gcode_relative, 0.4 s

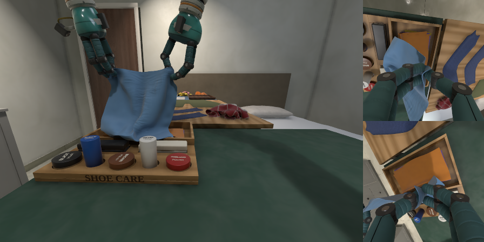R 616 24 1012, 15 30 -94, -36 -87 -34, 0, tips 0 -8 145, 12 5 145, -12 6 145. L 620 209 1020, 29 -17 -94, 96 5 29, 0, tips 0 9 145, 12 -5 144, -12 -6 145. Base. Head 0 15. Camera 192 0 985, 97 0 -26, 0 -100 0

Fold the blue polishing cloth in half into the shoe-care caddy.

G4 P0
